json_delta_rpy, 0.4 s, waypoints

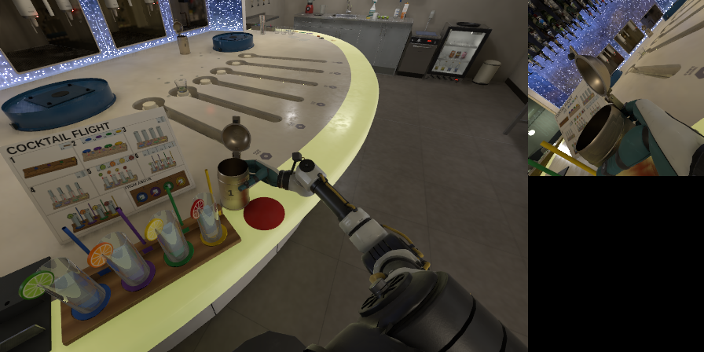R 552 -297 110, 26 96 -7, 97 -26 0, 93, tips 14 -9 124, 20 99 125, 4 99 126, -13 98 122, -28 95 107. Base. Head -35 41. Camera 65 -55 595, 60 -43 -67, -58 -81 0

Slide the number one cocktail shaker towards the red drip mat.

{"arm": {"position": {"x": -52.6, "y": -20.7, "z": 0.2}, "rotation": {"roll": 0.0, "pitch": 0.3, "yaw": 4.7}, "grip": 0.81, "thumb": {"thumb_x": 0.9, "thumb_y": 12.9, "thumb_z": 2.9}, "index": {"index_x": 1.1, "index_y": -9.1, "index_z": 0.8}, "middle": {"middle_x": 0.8, "middle_y": -5.0, "middle_z": 0.0}, "ring": {"ring_x": 0.0, "ring_y": -2.0, "ring_z": 0.0}, "little": {"little_x": 0.0, "little_y": -1.0, "little_z": 0.5}}, "base": {"forward": -0.1, "left": 0.1, "turn_left": 0.0}, "head": {"pan": 0.1, "tilt": 0.0}}
